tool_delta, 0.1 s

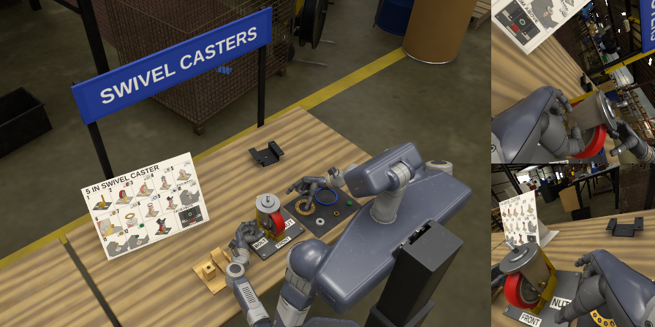R 194 1363 1122, -60 61 -52, -62 5 78, 63, tips 15 -6 125, 15 101 125, 6 43 74, -10 40 66, -22 39 60. L 40 1368 997, 78 0 63, 61 -27 -75, 16, tips 17 -25 106, 17 -69 108, 6 -44 74, -10 -40 66, -22 -39 58. Base. Camera 1472, -1 72 70, 100 1 0

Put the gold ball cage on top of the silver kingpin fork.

R481503494499470499502t500499500i500500500m500500500r500500500l500500500 L521510488500500500499t500500501i500499500m500500500r500500500l501500501 B500500500
